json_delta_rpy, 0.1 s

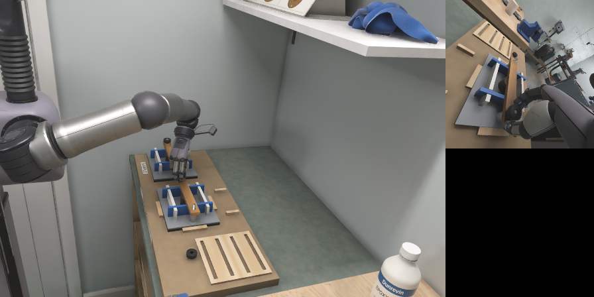R 458 8 95, 1 1 -100, -51 -86 -1, 33, tips 12 17 105, 20 62 105, 5 62 105, -8 34 55. Base. Camera 236 -925 679, 31 84 -45, 95 -31 9

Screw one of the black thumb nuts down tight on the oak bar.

{"arm": {"rotation": {"roll": -0.1, "pitch": -0.1, "yaw": 12.7}}}
